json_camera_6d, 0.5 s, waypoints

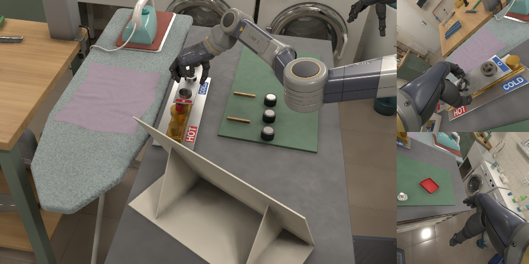R 539 -342 1436, -3 74 67, -67 -51 54, 96, tips 15 -12 123, 21 106 124, 4 106 125, -13 107 122, -28 104 102. L -23 -157 1319, -8 73 67, 98 17 -7, 53, tips 15 -13 124, 24 -80 126, 7 -80 126, -11 -42 56, -22 -42 51. Base. Camera 893, 3 -74 -67
{"right": {"position": [0.539, -0.342, 1.436], "rotation": [-0.745, 0.431, -0.510, -0.667, -0.513, 0.540], "gripper": 0.096, "thumb": [0.015, -0.012, 0.123], "index": [0.021, 0.106, 0.124], "middle": [0.004, 0.106, 0.125], "ring": [-0.013, 0.107, 0.122], "little": [-0.028, 0.104, 0.102]}, "left": {"position": [-0.023, -0.157, 1.319], "rotation": [0.170, -0.657, 0.734, 0.983, 0.170, -0.075], "gripper": 0.053, "thumb": [0.015, -0.013, 0.124], "index": [0.024, -0.080, 0.126], "middle": [0.007, -0.080, 0.126], "ring": [-0.011, -0.042, 0.056], "little": [-0.022, -0.042, 0.051]}, "base": [0.000, 0.000, 0.000]}

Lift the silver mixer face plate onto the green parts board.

{"right": {"position": [0.540, -0.341, 1.435], "rotation": [-0.745, 0.431, -0.510, -0.667, -0.515, 0.539], "gripper": 0.096, "thumb": [0.015, -0.012, 0.123], "index": [0.021, 0.106, 0.124], "middle": [0.004, 0.106, 0.125], "ring": [-0.013, 0.107, 0.122], "little": [-0.028, 0.104, 0.102]}, "left": {"position": [0.116, -0.143, 1.300], "rotation": [0.170, -0.656, 0.735, 0.983, 0.168, -0.077], "gripper": 0.038, "thumb": [0.017, -0.025, 0.123], "index": [0.023, -0.074, 0.125], "middle": [0.006, -0.073, 0.124], "ring": [-0.011, -0.043, 0.056], "little": [-0.021, -0.041, 0.051]}, "base": [0.000, 0.000, 0.000]}
